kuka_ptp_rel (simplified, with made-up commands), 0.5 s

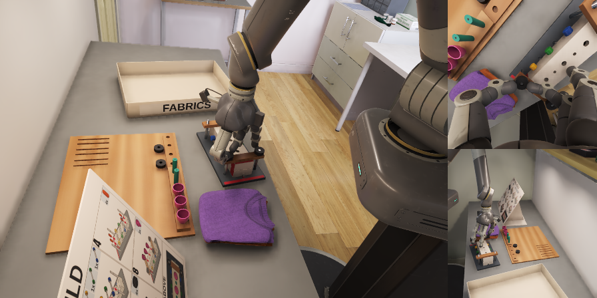R joints -40 36 -50 135 46 38 43, 427 -38 84, 0 0 -100, -31 -95 0, 18, tips 0 -22 159, 30 95 176, 0 19 161, -30 94 176. Torso joints 774. Camera 368 574 588, 10 -77 -62, -96 -23 14

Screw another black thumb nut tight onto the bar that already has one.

PTP_REL {A1 1.10, A2 -0.76, A3 1.24, A4 0.13, A5 -0.58, A6 -1.05, A7 -3.25}
GRIP(2.9)
SET_thumb({thumb_x 0.0, thumb_y -11.2, thumb_z 7.5})
SET_middle({middle_x 0.0, middle_y 15.3, middle_z 11.6})
